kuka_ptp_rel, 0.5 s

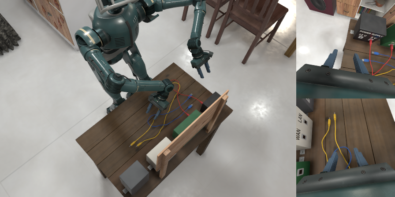R joints 94 13 -117 80 -99 97 152, 502 -164 859, 5 -59 -81, -100 -9 0, 50. L joints 102 54 -113 112 -124 58 71, 546 243 923, 60 0 -80, 0 -100 0, 50. Torso joints 362. Base. Camera 984 -654 2246, -36 34 -87, 69 73 0

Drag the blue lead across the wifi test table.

R: PTP_REL {A1 -0.33, A2 4.10, A3 1.61, A4 3.39, A5 0.17, A6 -3.70, A7 -0.03}
R: GRIP(20.6)
